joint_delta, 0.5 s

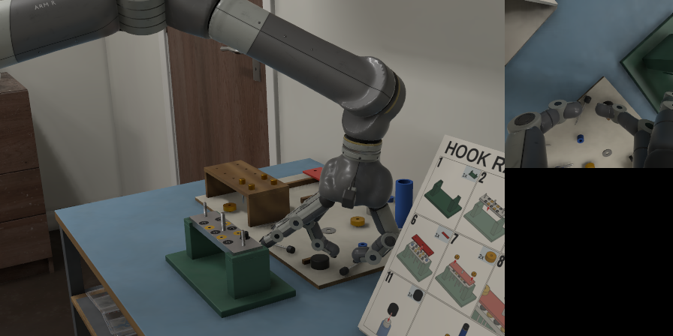R joints 3 74 -52 66 31 87 149, 641 -304 41, -10 11 -99, -63 76 15, 20, tips 0 -23 158, 30 125 157, 0 20 160, -30 123 159. Torso joints 774. Base. Camera -24 -1138 540, 49 82 -31, 85 -53 -5

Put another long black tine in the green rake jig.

R496505502509512487507499t500500500i500500500m500500500r500502498
